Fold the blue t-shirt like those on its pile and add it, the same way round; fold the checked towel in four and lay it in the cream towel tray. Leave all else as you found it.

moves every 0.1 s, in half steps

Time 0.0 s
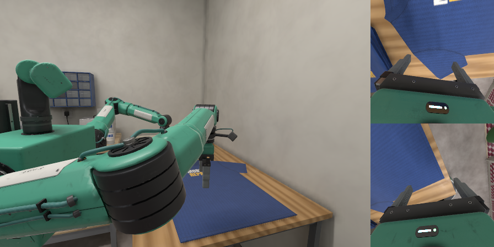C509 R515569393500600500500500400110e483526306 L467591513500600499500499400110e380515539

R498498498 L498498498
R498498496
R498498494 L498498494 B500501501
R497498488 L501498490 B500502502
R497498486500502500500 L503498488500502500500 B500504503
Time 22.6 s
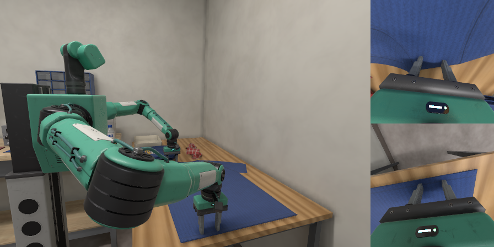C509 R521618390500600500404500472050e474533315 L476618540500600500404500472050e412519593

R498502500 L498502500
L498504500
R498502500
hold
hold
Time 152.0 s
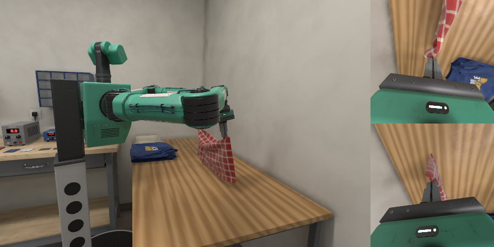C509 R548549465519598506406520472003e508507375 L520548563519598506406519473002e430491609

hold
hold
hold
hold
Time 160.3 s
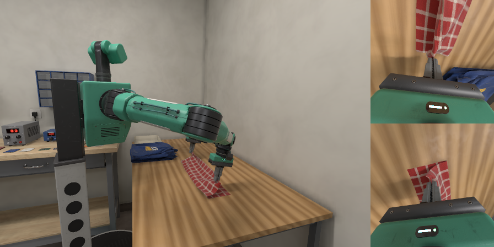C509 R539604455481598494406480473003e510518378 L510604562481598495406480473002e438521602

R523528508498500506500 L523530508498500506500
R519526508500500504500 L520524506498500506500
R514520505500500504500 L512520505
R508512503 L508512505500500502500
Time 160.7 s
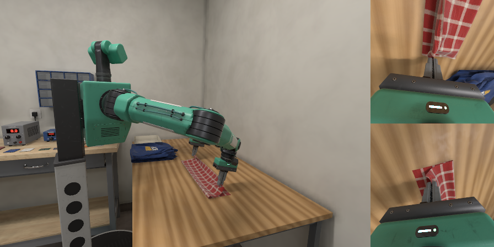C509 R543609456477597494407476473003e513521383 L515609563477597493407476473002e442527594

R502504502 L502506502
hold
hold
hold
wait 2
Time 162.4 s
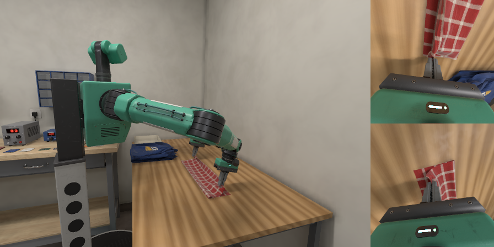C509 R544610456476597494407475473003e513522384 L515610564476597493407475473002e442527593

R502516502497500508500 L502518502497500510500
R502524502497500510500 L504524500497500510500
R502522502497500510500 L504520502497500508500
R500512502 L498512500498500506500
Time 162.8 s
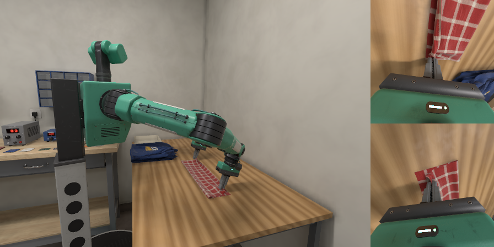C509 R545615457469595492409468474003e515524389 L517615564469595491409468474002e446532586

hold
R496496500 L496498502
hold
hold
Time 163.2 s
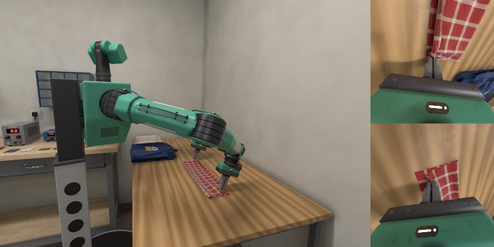C509 R545615457469595492409468473003e515525389 L516615564469594491409467474002e446533584

R498498500500500500527 L496498500500500500528
hold
hold
hold
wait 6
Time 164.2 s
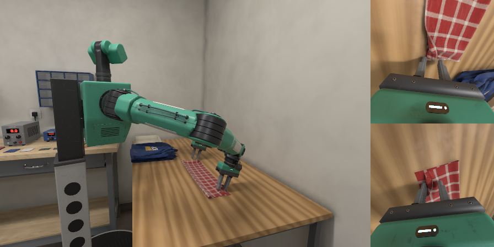C509 R545615457469595492409468473030e515525389 L516615564468594491409467474030e446533585

R504486502 L502484502
R512470505 L510470503
R516452505 L514452505500500498500
R514440501500500496500 L512442503502496496500
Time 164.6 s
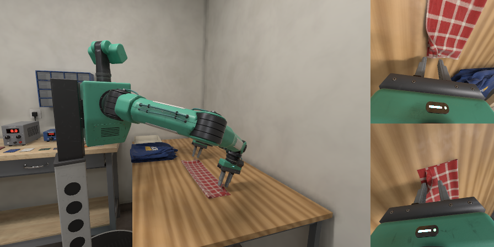C509 R547610457469595492409468473030e516523389 L519610564469595491409467474030e447530584

R507436488501500490500 L507440488507490492500e501462514
R498438476503500486500 L500446472509486489500e492460523
R495448465505500488500 L495458463507484487500e490470525
R493462465503500490500 L493468463505486488500e493480517
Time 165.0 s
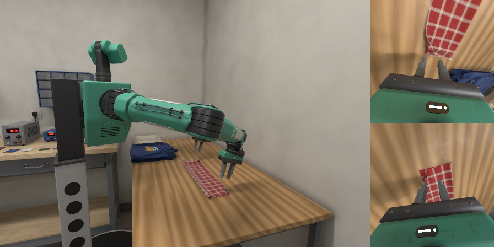C509 R548597453477597494407476473030e512518381 L520599560477597493410476464030e445522590

R492474473501500492500 L492480469504492494500e498488504
R493482481500500494500 L494488477502494496500e502492498
R495490490 L495494490
hold
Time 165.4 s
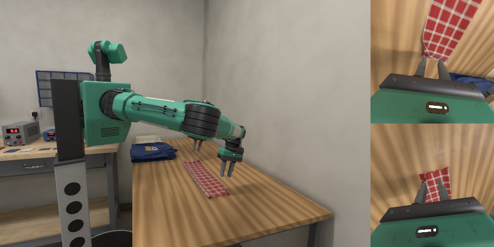C509 R547593448481598494406480473030e508515375 L519596555481598494411480459030e445519592

hold
hold
R490502503502500498470 L492500499500502498470
R481506507502500496500 L484502499502504494500
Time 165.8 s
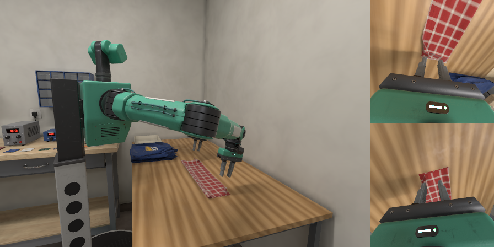C509 R547594449481598495406481473025e508516375 L518596555481598494411480459030e444519592

R473510512503500492500 L478506500503506492500
R469512514503500490500 L474508500501506490500
R469518516503500490500 L472514500501508490500
R469520514503500490500 L472516498503508490500
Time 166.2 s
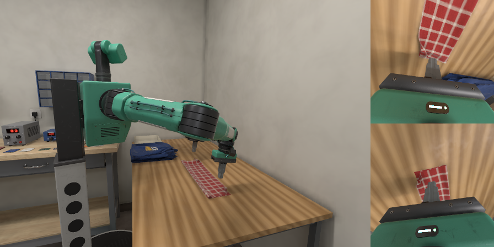C509 R541597451487599497405487472000e506516373 L514598554487599497408487463000e440519598

R471524512503500488500 L474520498503508488500
R475528510503500486500 L478522498503510488500
R479530508503500486500 L482526501503510486500
R483534507503500488500 L486530503503510488500
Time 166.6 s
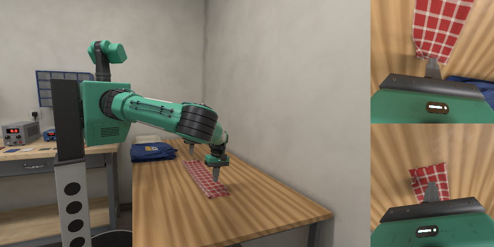C509 R536603453497600499404497472000e505518372 L509603554496600500405497470000e436520603

R490536503503502492500 L488534501501506492500
R492538499 L492538501
R496538498 L496540502e503520492
R498538500e511508515 L498538504
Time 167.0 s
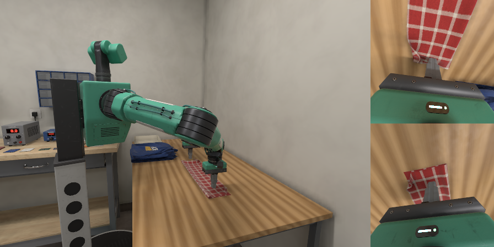C509 R535612454500600500404500473000e506520373 L508612554500600500404500472000e435524604

R512528501 L507528511
R526514502 L519518517
R532508500 L526508522
R538502501 L528502524
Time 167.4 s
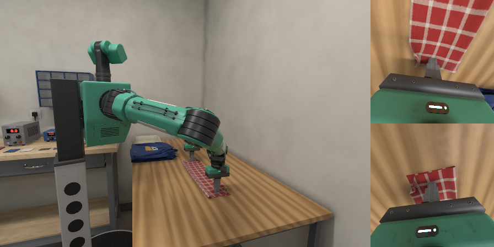C509 R538616454500600500404500473000e508521376 L511617557500600500404500472000e436527601

R538500501 L528500526
R538498499 L526500526
R538498499 L526498524
R540498499 L526498524
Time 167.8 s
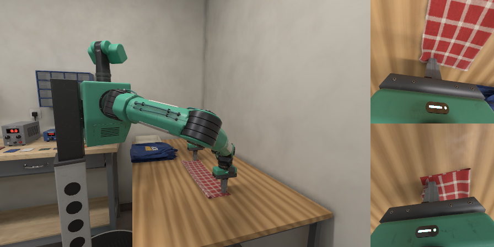C509 R548617454500600500404500473000e509522378 L518617563500600500404500472000e438529599

R538498497 L528498522
R537494495 L529496518
R530482496 L523482508e520494475
R522470496 L518470503e517484481
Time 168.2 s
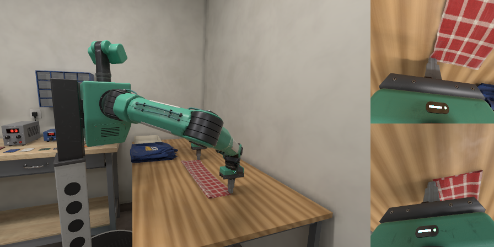C509 R557616453500600500404500473000e511522381 L525616567500600500404500472000e441529595

R515462493 L512462497500498500500
R507460490 L507462492500494500500
R501460486 L503464486500488500500
R497460484 L499468482500484498500
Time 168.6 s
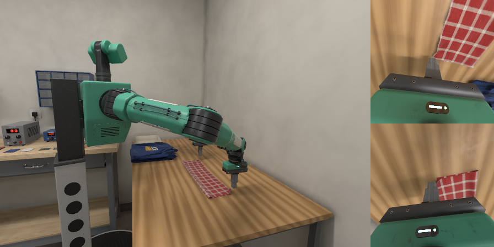C509 R559609451500600500404500473000e510519378 L527609566500600500405500469000e442525594

R495460482 L498468476500484498500
R492464479 L494470473500484500500
R488466479 L493474467500484500500
R484468479 L491478465500484500500
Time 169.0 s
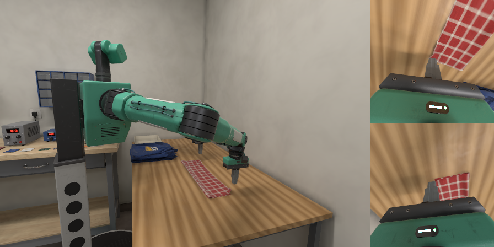C509 R558601446500600500404500473000e506517373 L527603559500600500410500456000e443522594

R482470479 L489480465500486500500
R480472478 L487482465500488500500e511488489
R479476480 L487486467500490500500
R481482483 L486490471500492500500
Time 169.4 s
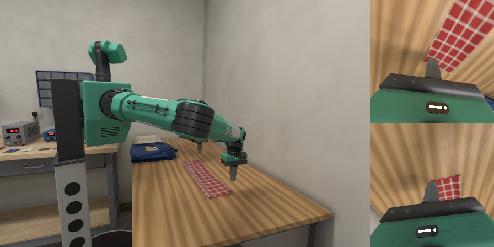C509 R554595441500600500404500473000e502514368 L525599552500600500415500448000e444519593

R485486487 L488492479500494500500
R489490491 L491494485500496500500
R492494495 L494496494
hold
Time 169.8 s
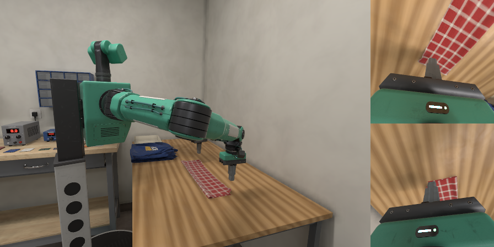C509 R552594439500600500404500473000e500513366 L523599548500600501416500445000e444519592

hold
hold
hold
L496498494500492500540
L497498488500484500540
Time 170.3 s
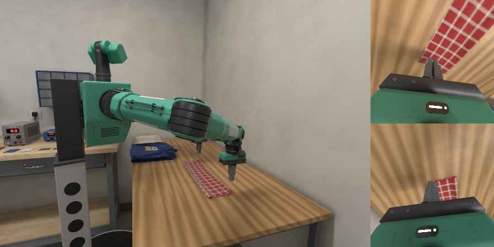C509 R552594439500600500404500473000e500513366 L523599547500600500419500442014e444519592

L498498478500474500540
L498498472500468498525
L499498466500464498500
L497500464500464500500e514500475
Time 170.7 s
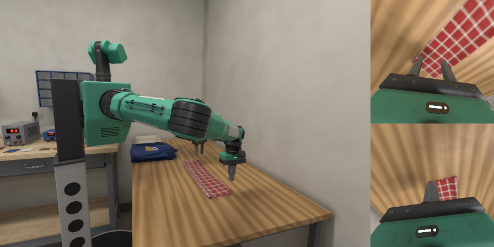C509 R552594439500600500404500473000e500513366 L523599541500600500435500424050e446520589

L497502464500464500500e514502473
L499502464500464500500e514504473
L497502462498466500500e514506473
L497502462500466498500
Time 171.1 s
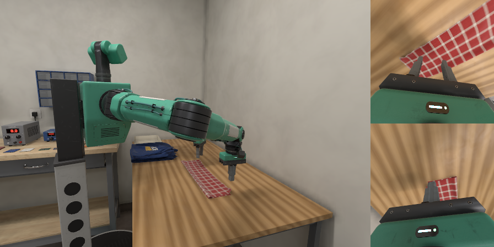C509 R552594439500600500404500473000e500514366 L523600534499600500454500411050e449520585

L497502458500464498500
L497506456500464500500
L497504458500464500500
L497506456500464500500
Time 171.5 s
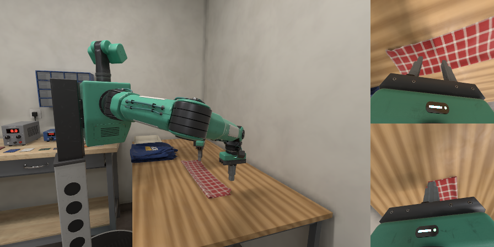C509 R552594439500600500404500473000e500513366 L523601523500600501483501401050e451521579

L498508454498464500500
L498508454500466500500e513506461
L498508454500466498500
L498512452500466498500
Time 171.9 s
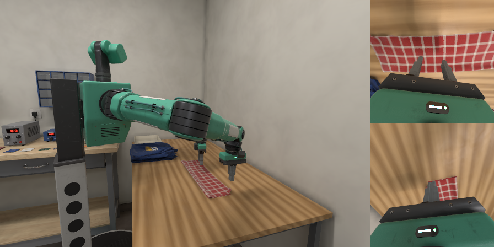C509 R552594439500600500404500473000e500513366 L523603513500600500509500400050e454522572

L496528450500468500500
L498544452500470500500
L498554470500480500500
L497554488500490498500
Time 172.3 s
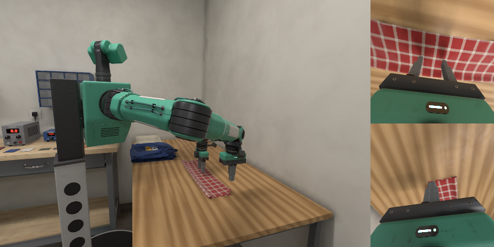C509 R552594439500600500404500473000e500513366 L524613505499600500527501404050e455529562

L496542500
L496528504e501514486
L496514502
hold
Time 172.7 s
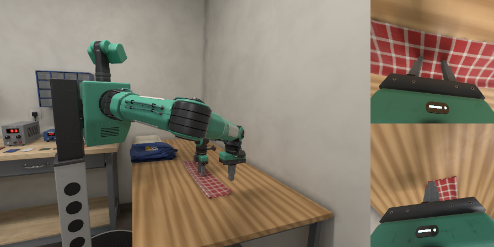C509 R552593439500600500404500473000e500513366 L523618505501600500528500404050e455532561

hold
hold
L496506500500500502497
hold
L496506502500500500497
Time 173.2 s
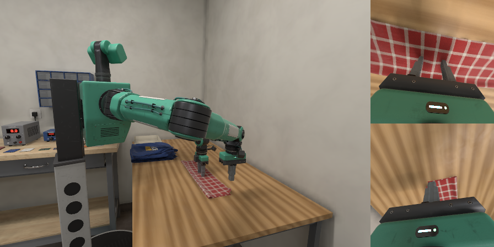C509 R552594439500600500404500473000e500514366 L523618505500600500528500404047e455532561

hold
L496506502502500500497
hold
L496506502500500500497
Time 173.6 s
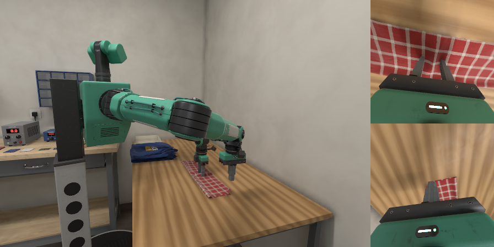C509 R552594439500600500404500473000e500514366 L523618504500600500528500404042e455532561

hold
L496506504500502500497
hold
L496506502502500502497
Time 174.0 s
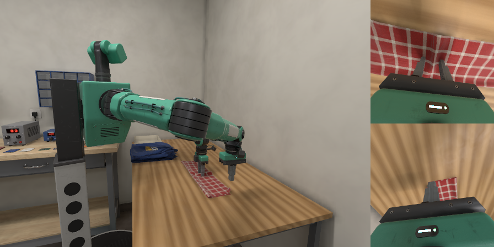C509 R552594439500600500404500473000e500514366 L523618504500600500528500404037e455532561

hold
L496506502500500500497
hold
L496506504500500500497
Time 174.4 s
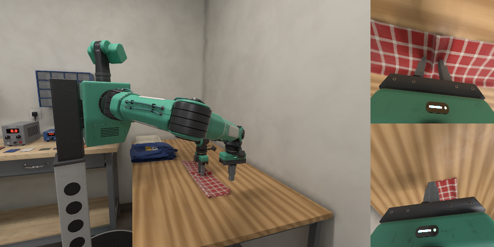C509 R552594439500600500404500473000e500514366 L523618504500600500528500404033e455532561

hold
L496506502502500500497
hold
L496506502500500500497
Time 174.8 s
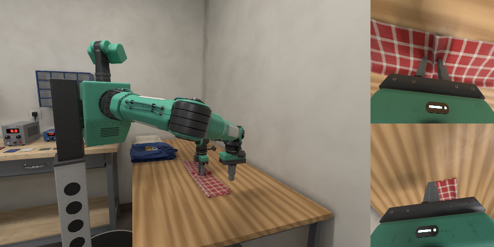C509 R552594439500600500404500473000e500514366 L523618504500600500528500404028e455532561

hold
L496506504500500500497
hold
L496506504500502502497
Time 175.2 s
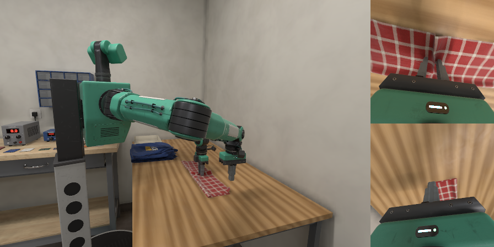C509 R552594439500600500404500473000e500514366 L523618504500600500528500404024e455532561

hold
L496506502502500500497
hold
L498506502500500500497
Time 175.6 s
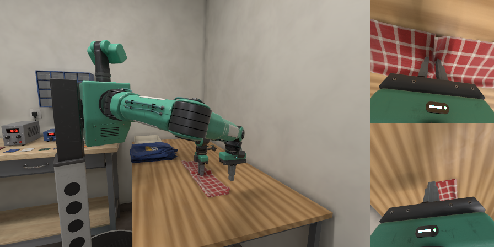C509 R552594439500600500404500473000e500514366 L523618504500600500528500404019e455532561

hold
L496506504500500500497
hold
L496506504500500500497
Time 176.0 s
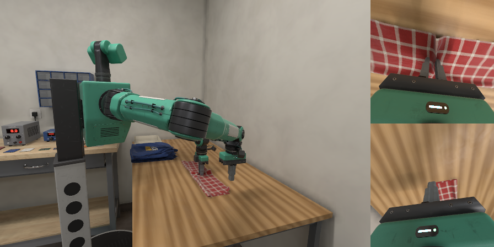C509 R552594439500600500404500473000e500514366 L523618504500600500528500404015e455532561

hold
hold
L496506502502500500493
L496506502502500500493
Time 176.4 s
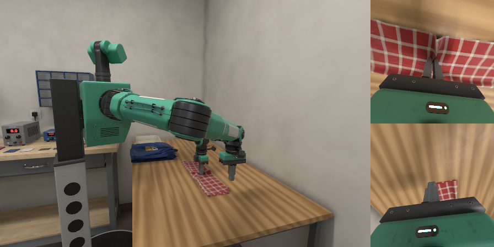C509 R552594439500600500404500473000e500514366 L523618504500600500528500404004e455532561

hold
hold
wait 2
L496492504
L496478504
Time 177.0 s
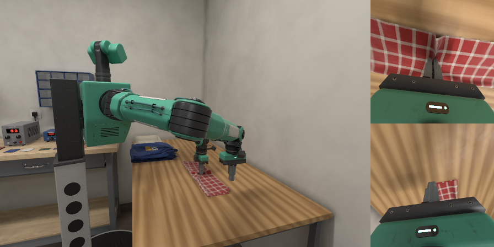C509 R552594439500600500404500473000e500514366 L523617504500600500528500404003e455532561

L498456502500500500495
L496438500
L496432502e505462510
L496432502e505462508
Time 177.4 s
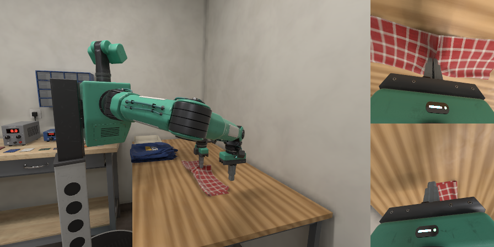C509 R552593439500600500404500473000e500513366 L523605505500600501528500404002e455526564

L496432502e501462512
L496434502e501464510
L494434502e501466508
L494434502e502468506
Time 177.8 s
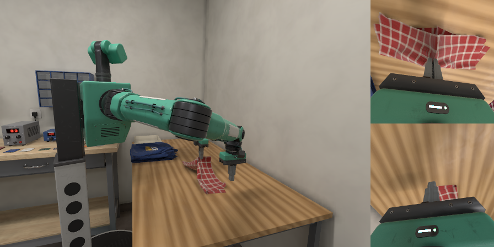C509 R552594439500600500404500473000e500513366 L523592505500600500528500404002e456517568

L494436502e502470504
L494434502e500470506
L496434504e500468504
L496434504e500468504
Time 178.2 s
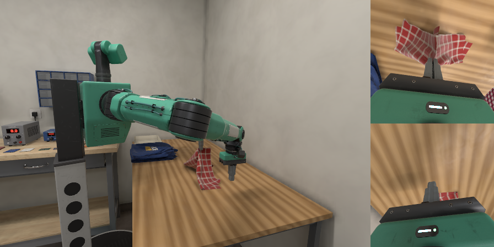C509 R552594439500600500404500473000e500514366 L522577506500600501528501404002e455510570

Re504500504 L494436504e498466504
L492436503e498468504
L492434505e496468506
L491434507e496470506
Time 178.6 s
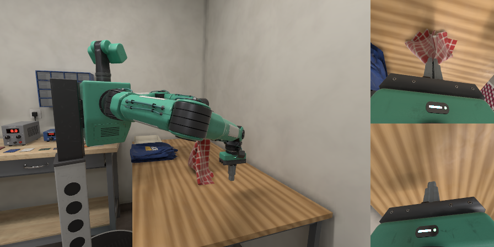C509 R552594439500600500404500473000e500513366 L521563506500600501528500404002e455502572

L491436513e496466506
L488438519
L486444529
L483450537
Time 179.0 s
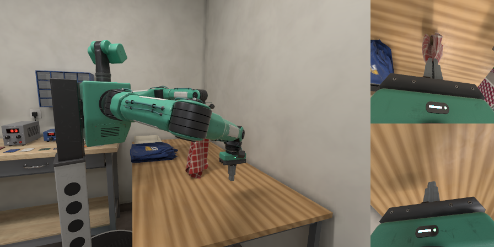C509 R552594439500600500404500473000e500514366 L519551511500600501528501404002e452495576

L480456545
L480460549
L480466545
L483472539
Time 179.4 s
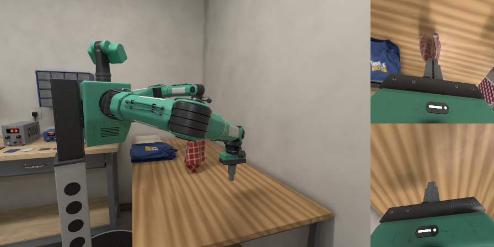C509 R552594439500600500404500473000e500514366 L516543521500600501528500404002e448491584

L486480529
L488484521e491492513
L493490512e496490504
hold
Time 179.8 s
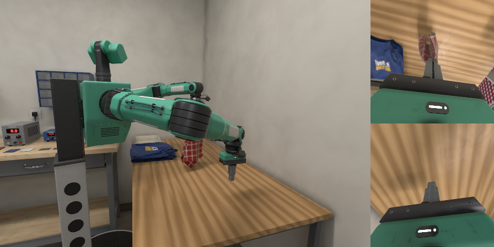C509 R552594439500600500404500473000e500514366 L515541525500600501528501404002e446489588

hold
L496500500
hold
hold
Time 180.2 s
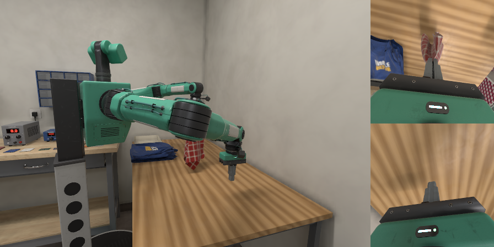C509 R552594439500600500404500473000e500514366 L514541525500600501528501404002e446489588

L496498502498500500500
hold
L498498500
hold
